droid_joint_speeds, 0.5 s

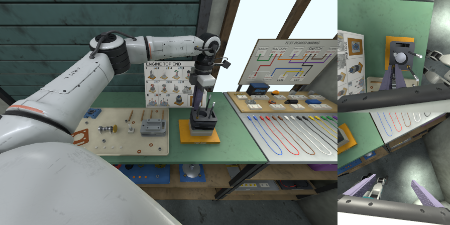R joints -27 129 46 102 -54 93 -142, 405 -302 298, 0 0 -100, 0 -100 0, 128. L joints 103 26 -100 69 -78 91 -3, 568 178 165, 0 0 -100, -70 -72 0, 10. Torso joints 389. Base. Head 34 42. Camera 139 47 505, 62 42 -67, 56 -83 0

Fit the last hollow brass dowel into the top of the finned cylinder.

[0.00, 0.00, 0.00, 0.00, 0.00, 0.00, 0.00, 0.00, -0.05, 0.01, -0.01, 0.02, -0.03, -0.05, 0.01, 1.00, 0.001, 0.000, 0.000, 0.000, 0.00, 0.00]
